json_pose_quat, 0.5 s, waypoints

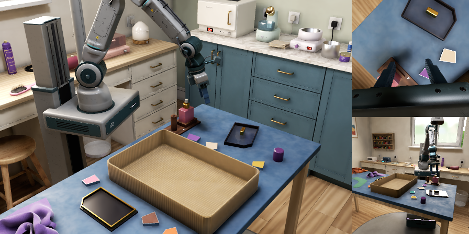R 518 86 160, 23 13 -96, 53 -85 1, 60. Base. Camera 884 -1238 783, -31 83 -46, 94 35 -1
{"arm": {"position": [0.518, 0.086, 0.160], "rotation": [0.032, -0.952, -0.274, -0.132], "gripper": 0.060}, "base": [0.000, 0.000, 0.000]}

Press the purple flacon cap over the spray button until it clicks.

{"arm": {"position": [0.632, 0.045, 0.147], "rotation": [0.022, -0.963, -0.218, -0.160]}}
